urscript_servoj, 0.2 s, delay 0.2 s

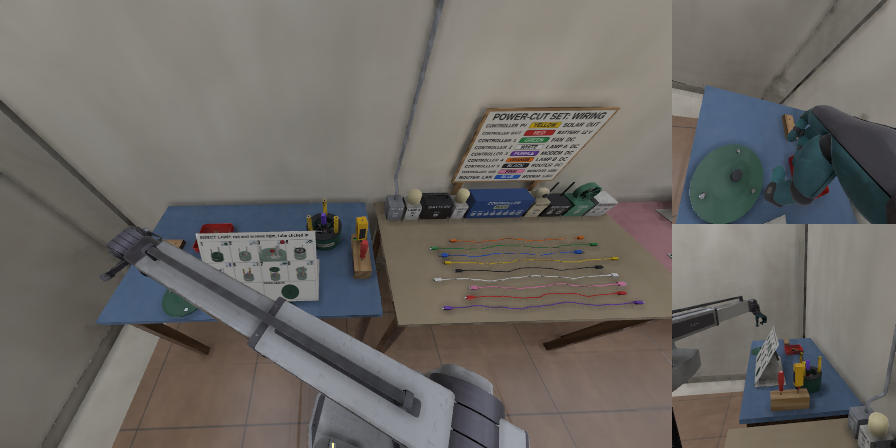R joints -79 91 301 -6 -55 9, 219 877 234, 0 -1 -100, 32 95 0, 21, tips 16 20 105, 17 76 105, 6 36 87, -9 32 79, -18 33 71. Torso joints 717. Base. Camera 28 193 893, 62 17 -77, 27 -96 0
servoj([-1.3800, 1.5945, 0.301, -0.0992, -0.9589, 0.1586])
rq_move(197)
set_thumb([0.016, 0.020, 0.105])
set_index([0.017, 0.076, 0.105])
set_middle([0.006, 0.036, 0.087])
set_ring([-0.009, 0.032, 0.079])
set_little([-0.018, 0.033, 0.071])
set_torso([0.717])
set_base([0.000, 0.000, 0.0000])

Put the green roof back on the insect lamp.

servoj([-1.3779, 1.4659, 0.305, -0.0836, -0.8270, 0.1311])
rq_move(199)
set_index([0.016, 0.075, 0.105])
set_middle([0.006, 0.037, 0.087])
set_ring([-0.009, 0.031, 0.077])
